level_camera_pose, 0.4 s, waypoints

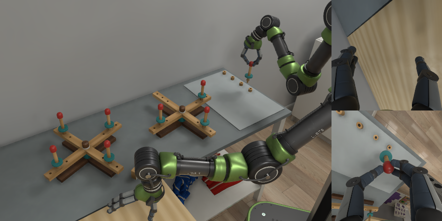R 465 835 1491, 7 100 -2, 96 -7 -28, 13, tips 0 -14 143, 12 16 146, -12 16 146. L -107 897 602, -53 85 -6, 84 53 9, 126, tips 0 75 145, 12 -74 147, -12 -74 147. Base. Camera 1033, 0 62 79, 100 -1 0
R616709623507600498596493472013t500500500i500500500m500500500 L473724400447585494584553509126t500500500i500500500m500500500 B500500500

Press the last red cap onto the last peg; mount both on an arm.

R579703610507600499598493484000t500527485i500476489m500475488
